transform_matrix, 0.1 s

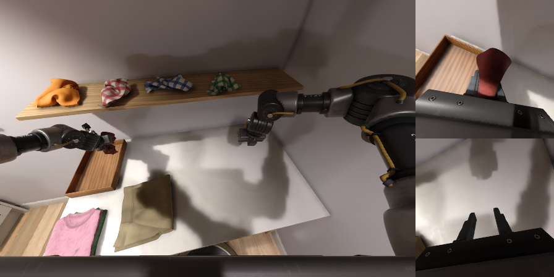R 584 -190 992, 35 1 -94, 2 -100 -1, 40. L 644 573 919, 59 25 -77, 39 -92 0, 22. Base. Head 0 48. Camera 129 0 1527, 67 0 -74, 0 -100 0
right matrix: 0.937 0.020 0.349 0.584 0.017 -1.000 0.012 -0.190 0.349 -0.006 -0.937 0.992; gripper: 0.040
left matrix: 0.707 0.389 0.590 0.644 0.297 -0.921 0.250 0.573 0.641 -0.002 -0.767 0.919; gripper: 0.022
base: 0.000 0.000 0.000
head: -0.001 0.837

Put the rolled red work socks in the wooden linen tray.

right matrix: 0.937 0.020 0.348 0.584 0.017 -1.000 0.012 -0.190 0.349 -0.006 -0.937 0.992
left matrix: 0.706 0.389 0.592 0.650 0.297 -0.921 0.251 0.583 0.643 -0.002 -0.766 0.914; gripper: 0.021
base: 0.000 0.000 -0.001
head: -0.003 0.838
